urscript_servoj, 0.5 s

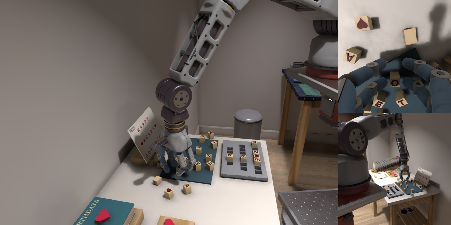R joints -24 66 79 -6 36 74, 789 254 33, 1 -6 -100, 71 -71 5, 25, tips 19 -21 147, 18 21 147, -18 21 147, -18 -21 147. Torso joints 553. Base. Camera 800 862 491, 0 -92 -40, -100 3 -6
servoj([-0.4242, 1.1541, 1.3759, -0.1014, 0.6273, 1.2921])
rq_move(204)
set_thumb([0.019, -0.021, 0.147])
set_index([0.018, 0.021, 0.147])
set_middle([-0.018, 0.021, 0.147])
set_ring([-0.018, -0.021, 0.147])
set_torso([0.553])
set_base([0.000, 0.000, 0.0000])

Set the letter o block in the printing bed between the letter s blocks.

servoj([-0.4264, 1.1150, 1.3727, -0.1120, 0.6994, 1.1792])
set_index([0.018, 0.020, 0.147])
set_middle([-0.018, 0.022, 0.147])
set_base([0.000, 0.000, -0.0001])
